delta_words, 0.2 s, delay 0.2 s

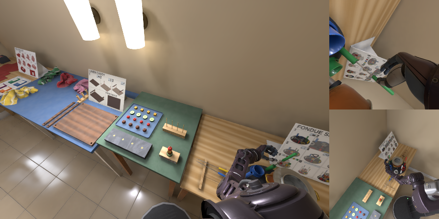R 593 659 258, 91 10 -40, 38 13 91, 18, tips 13 24 105, 17 54 105, 3 54 105, -11 55 102, -23 56 91. Base. Head -17 47. Camera 821, 0 73 68, 100 0 0

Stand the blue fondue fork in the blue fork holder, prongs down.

R left 60 down 7 near 5 tipaway 8 cw 2 tipleft 15t500499500i500500500m500500500r500500500l500500500 B500500500
